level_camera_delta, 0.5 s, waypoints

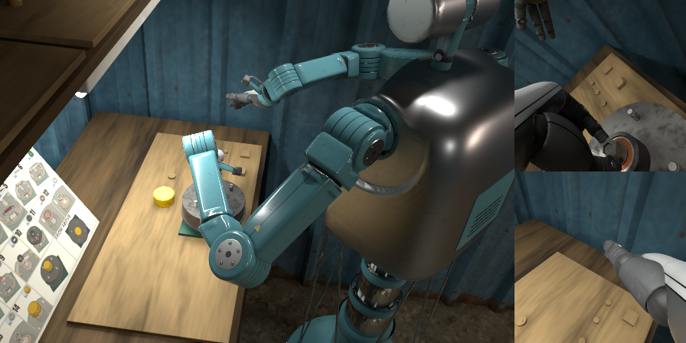R -11 748 1123, -51 83 -22, -12 19 97, 28, tips 55 104 74, 26 140 101, 4 154 102. L -53 823 950, -1 100 2, -11 2 -99, 8, tips 15 -31 124, 16 -64 125, 6 -44 65. Base. Camera 962, 5 63 77, 100 -7 0

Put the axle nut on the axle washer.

R499500500t500500500i501502497m500500500 L500500500500500500513t500511500i500490500m500500503 B500500500
